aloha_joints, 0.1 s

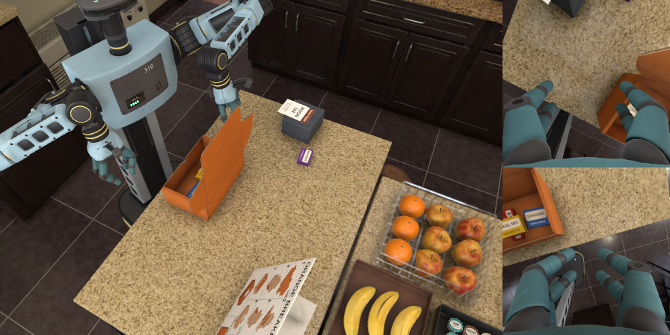R joints 117 76 -81 135 -72 103 -28, 347 -251 1058, 24 0 -97, 0 -100 0, 30, tips 19 -23 131, 19 23 131, -19 22 131, -19 -23 131. L joints 129 45 -106 126 -72 91 31, 380 153 1009, 16 14 -98, 71 -70 1, 92, tips 19 54 131, 19 -54 131, -19 -55 131, -19 55 131. Torso joints 623. Base. Camera 1029 -439 1883, -42 43 -80, 73 68 -1
[2.243, 0.785, -1.850, 2.191, -1.261, 1.583, 0.549, 0.82, 0.019, 0.054, 0.131, 0.019, -0.054, 0.131, -0.019, -0.055, 0.131, -0.019, 0.055, 0.131, 2.049, 1.327, -1.414, 2.360, -1.257, 1.799, -0.495, 0.27, 0.019, -0.023, 0.131, 0.019, 0.023, 0.131, -0.019, 0.022, 0.131, -0.019, -0.023, 0.131, 0.623, 0.000, 0.000, 0.000]

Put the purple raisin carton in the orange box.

[2.261, 0.994, -1.914, 2.129, -1.283, 1.678, 0.534, 0.82, 0.019, 0.054, 0.131, 0.019, -0.054, 0.131, -0.019, -0.054, 0.132, -0.019, 0.054, 0.131, 2.049, 1.325, -1.415, 2.359, -1.259, 1.799, -0.494, 0.27, 0.019, -0.023, 0.131, 0.019, 0.023, 0.131, -0.019, 0.023, 0.131, -0.019, -0.023, 0.131, 0.623, 0.000, 0.000, 0.000]
